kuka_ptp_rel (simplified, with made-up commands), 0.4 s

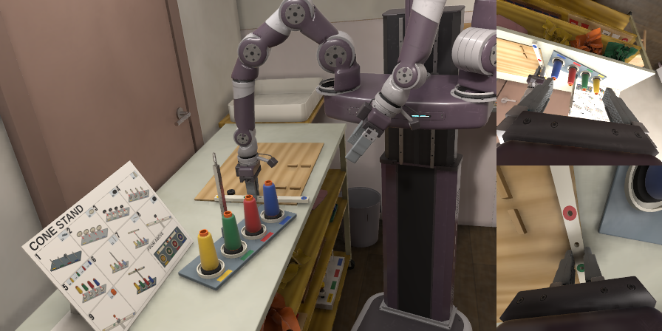R joints 68 39 74 60 0 7 5, 172 -469 27, 0 0 -100, 96 28 0, 21. L joints -35 -17 65 113 119 24 -152, 281 -63 295, 19 -57 -80, 95 31 1, 94. Torso joints 884. Base. Camera 1331 353 795, -74 -53 -42, -52 84 -13

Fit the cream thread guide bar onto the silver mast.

R: PTP_REL {A1 0.08, A2 0.07, A3 -0.04, A4 -0.01, A5 -0.09, A6 0.04, A7 -0.01}
R: GRIP(35.9)
